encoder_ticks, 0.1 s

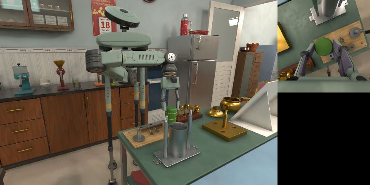R joints 39 109 -75 130 -85 92 100, 603 165 130, 33 -4 -94, -13 -99 0, 55. Torso joints 618. Base. Camera 1262 -141 397, -94 20 -26, 21 98 -1
2492,3290,1196,3525,1083,3098,3191,55,618,0,0,2048

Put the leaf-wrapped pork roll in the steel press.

2503,3315,1257,3478,1134,3135,3145,46,618,0,0,2048
